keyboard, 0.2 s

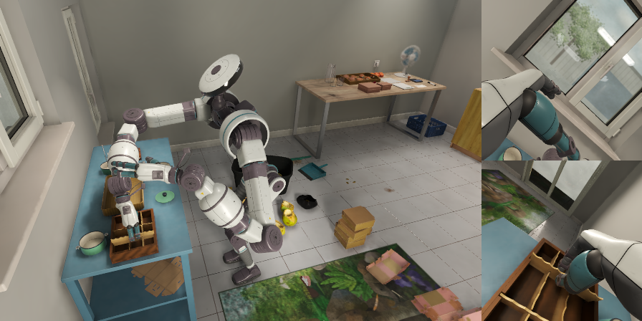R -486 1009 968, 1 100 -2, 38 -2 -93, 0, tips 22 49 152, 29 67 154, 6 66 154. L -420 603 960, -77 10 63, 64 24 73, 119, tips 21 14 152, 30 -130 154, 6 -130 154. Base. Camera 1078, 0 52 85, 100 -1 0

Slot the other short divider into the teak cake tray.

R> d1 f13
